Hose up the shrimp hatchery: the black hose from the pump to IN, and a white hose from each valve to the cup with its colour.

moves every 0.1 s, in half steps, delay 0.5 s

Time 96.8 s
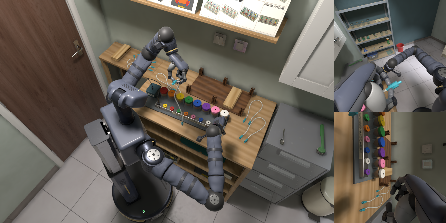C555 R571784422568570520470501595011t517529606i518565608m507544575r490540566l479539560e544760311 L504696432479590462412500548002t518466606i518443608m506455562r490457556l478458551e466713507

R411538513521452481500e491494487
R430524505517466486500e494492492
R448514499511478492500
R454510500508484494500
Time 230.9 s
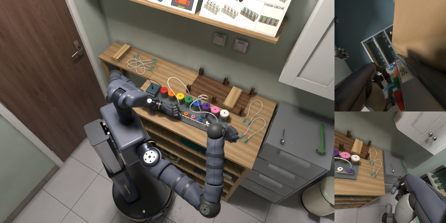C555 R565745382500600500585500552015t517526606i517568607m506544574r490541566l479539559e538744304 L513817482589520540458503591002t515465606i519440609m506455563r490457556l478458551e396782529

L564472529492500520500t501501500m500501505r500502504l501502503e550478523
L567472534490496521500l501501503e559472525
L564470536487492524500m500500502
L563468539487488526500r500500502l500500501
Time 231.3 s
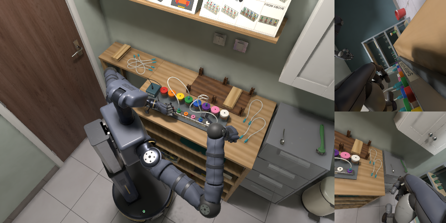C555 R564745382500600500585500552015t517526606i517568607m506544574r490541566l479539559e538744304 L501812481588525540458503591014t515473606i517432608m506456568r490458560l478460554e388772529

L558462545484482530500r500499502l500500501
L552454554480474534500l500500501
L541444559475466537500
L528438561471460539500
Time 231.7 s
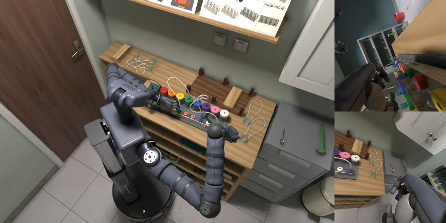C555 R565746382500600500585500552015t517526606i517568607m506544574r490541566l479539559e538744304 L513807488583540539456502590014t517474606i517432608m506457573r490460564l479461558e401766534

L512434560467456537500
L500434556464454532500
L490432553463452528500
L477432548464448525500
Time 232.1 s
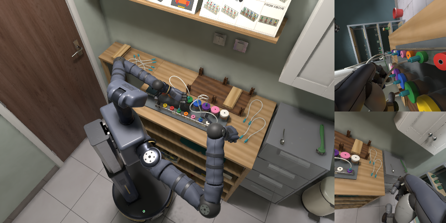C555 R565745382500600500585500552015t517526606i517568607m506544574r490541566l479539559e538744304 L525797500561565545439502580015t517474606i517432608m506456574r490460566l479461559e414754537

L462430541465446520500
L449426535468444513500e472470495
L435416533470440506500e457470494
L418402530476438500500l499500498
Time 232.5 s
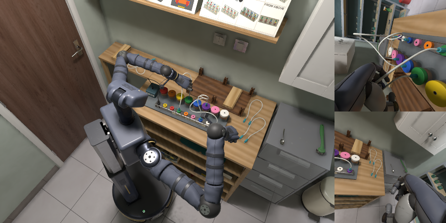C555 R565745382500600500585500552015t517526606i517568607m506544574r490541566l479539559e538744304 L525784512528587540416502555015t517474606i517432608m506456574r490460566l479461559e418744536

L401422513477438502500l499500500
L401426508480438499500l499500500
L406430505483442497500
L415440503486450497500
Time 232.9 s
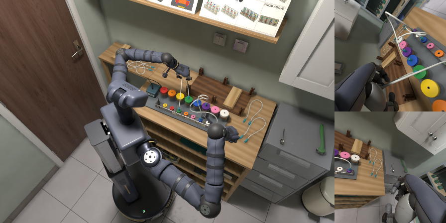C555 R565746382499600500585500552015t517526606i517568607m506544574r490541566l479539559e538744304 L516773518505597525403500523015t517474606i517432608m506456575r490459567l480461561e413738535

L426450502488458496500
L442460501491466497500m499500499
L461472500494476499500
L481486501
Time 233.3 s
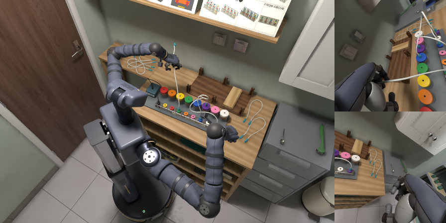C555 R565745382500600500585500552015t517526606i517568607m506544574r490541566l479539559e538744304 L496756520498600510403501478015t517474606i517432608m506456575r490460566l478461560e400737533

L496496501500498500500l501500500
L501500502
hold
Lm501500500
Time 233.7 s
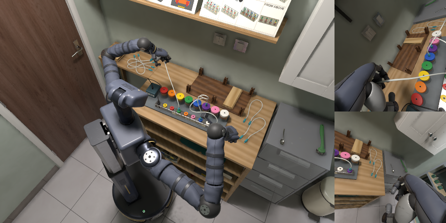C555 R564745382500600500585500552015t517526606i517568607m506544574r490541566l479539559e538744304 L481745520500600501414500449015t517474606i517432608m506456574r490459566l478461560e394737532

B500500503
B500500508
B500500516
B500500524
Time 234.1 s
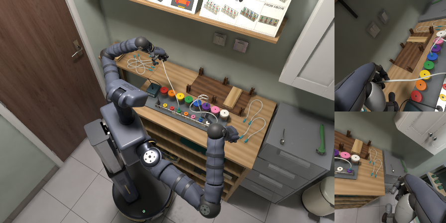C555 R565745382500600500585500552015t517526606i517568607m506544574r490541566l479539559e538744304 L480745520500600501414500449015t517474606i517432608m506456574r490459566l479461560e394737532

R499498503 L497498502 B500500531
B500500537
B500500543
R498500501 L497500499500498500500 B500500549
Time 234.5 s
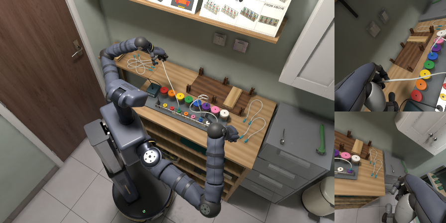C555 R565745384500600501584500554015t517526606i517568607m506544574r490541566l479539559e540744306 L478745521500600501415500447015t517474606i517432608m507456574r490459566l479461560e391737531

B500500555
B500500560
B500500565
R499500503 B500500569
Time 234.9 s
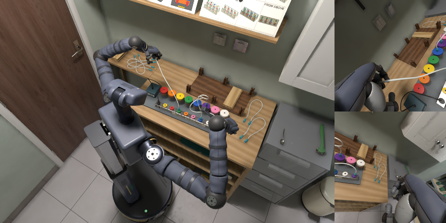C555 R566745397500600500579500562015t517526606i517568607m506544574r490541566l479539559e549744319 L466745525500600501420500439015t517474606i517432608m507456574r490459566l479461560e377737526

L498498501 B500500573
B500500577
B500500580
B500500583
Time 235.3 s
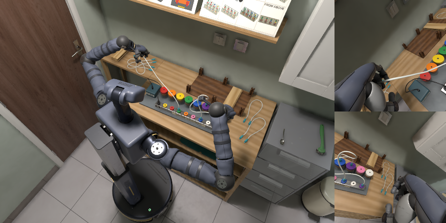C555 R564745420500600500567500574015t517526606i517568607m506544574r490541566l479539559e561744340 L444745529499600500432500427015t517474606i517432608m507456574r490459567l479461560e355737514

B500500584
L498500500 B500500586
B500500586
B500500587
